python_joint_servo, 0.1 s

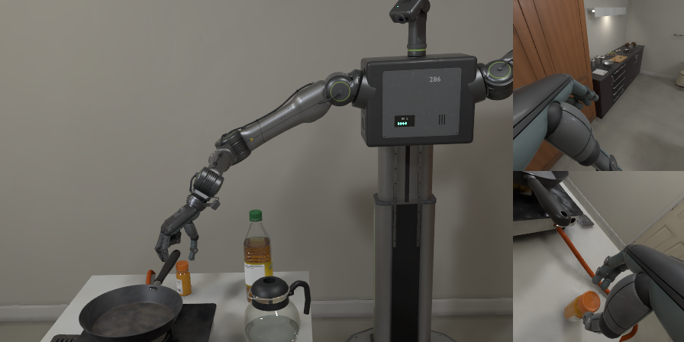R joints -1 64 88 30 -71 69, 489 -785 971, 1 0 -100, 44 -90 0, 50, tips 18 22 148, 28 90 149, 8 90 149, -12 48 76, -26 47 69. L joints 46 121 138 92 -81 114, 434 412 1534, 49 -23 -84, -62 -77 -15, 114, tips 18 13 147, 25 -124 148, 5 -124 149, -15 -125 145, -33 -123 122. Torso joints 888. Camera 1987 -413 1656, -96 -8 -27, -7 100 -6
right.servo_j([-0.025, 1.109, 1.538, 0.517, -1.241, 1.201])
right.gripper.move(0.050)
right.move_thumb(0.018, 0.022, 0.148)
right.move_index(0.028, 0.090, 0.149)
right.move_middle(0.008, 0.090, 0.149)
right.move_ring(-0.012, 0.048, 0.076)
right.move_little(-0.026, 0.047, 0.069)
left.servo_j([0.800, 2.105, 2.412, 1.609, -1.414, 1.996])
left.gripper.move(0.114)
left.move_thumb(0.018, 0.013, 0.147)
left.move_index(0.025, -0.124, 0.148)
left.move_middle(0.005, -0.124, 0.149)
left.move_ring(-0.015, -0.125, 0.145)
left.move_little(-0.033, -0.123, 0.122)
torso.move(0.888)

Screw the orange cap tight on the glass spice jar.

right.servo_j([-0.091, 1.230, 1.627, 0.640, -1.179, 1.322])
right.move_index(0.029, 0.091, 0.149)
right.move_ring(-0.012, 0.048, 0.078)
right.move_little(-0.025, 0.046, 0.070)
left.servo_j([0.805, 2.100, 2.413, 1.609, -1.422, 1.997])
